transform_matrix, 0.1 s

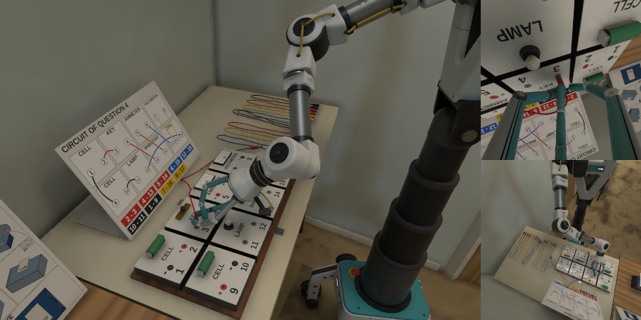R 622 168 85, 74 2 -67, 55 55 63, 18, tips 0 -2 198, 21 12 199, 18 -10 178. Base. Camera 444 753 711, 9 -79 -60, -99 -12 0
matrix: -0.383 0.551 0.742 0.622 0.834 0.551 0.021 0.168 -0.397 0.627 -0.670 0.085; gripper: 0.018; thumb: 0.000 -0.002 0.198; index: 0.021 0.012 0.199; middle: 0.018 -0.010 0.178
base: 0.000 0.000 0.000

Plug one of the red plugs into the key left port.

matrix: -0.382 0.551 0.742 0.622 0.834 0.551 0.021 0.168 -0.397 0.627 -0.670 0.084; gripper: 0.012; index: 0.009 0.005 0.195
